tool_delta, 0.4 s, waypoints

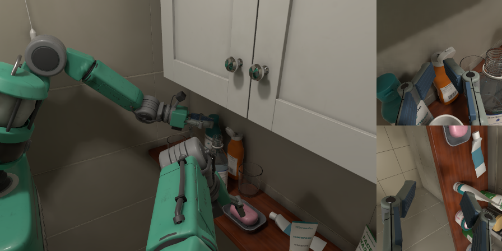R 82 463 479, 40 87 30, 90 -44 7, 62. L 73 413 869, 98 21 -5, -5 0 -100, 15. Camera 1764, 0 44 90, 100 0 0

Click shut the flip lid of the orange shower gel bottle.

R500499500 L485504544
